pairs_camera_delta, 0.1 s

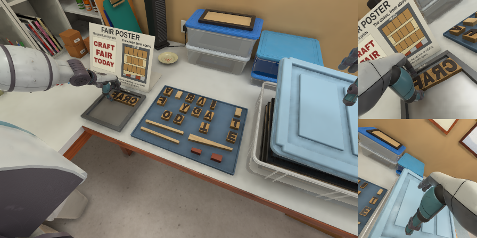R 420 -96 404, 0 60 80, 50 -69 52, 119, tips 21 -14 152, 30 130 154, 6 130 155. L -356 -138 913, 1 59 80, -37 75 -55, 28, tips 22 -25 153, 22 -90 154, 9 -56 78. Camera 1464, 0 -60 -80

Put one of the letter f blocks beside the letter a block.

R: position x=+0 y=+0 z=+0 thumb thumb_x=+0 thumb_y=+0 thumb_z=+0 index index_x=+0 index_y=+0 index_z=+0 middle middle_x=+0 middle_y=+0 middle_z=+0 | L: position x=+1 y=+2 z=+2 rotation rx=+0.0 ry=+0.0 rz=+0.1 grip=-15 thumb thumb_x=+1 thumb_y=-13 thumb_z=-2 index index_x=+2 index_y=+12 index_z=-2 middle middle_x=+0 middle_y=+0 middle_z=+0
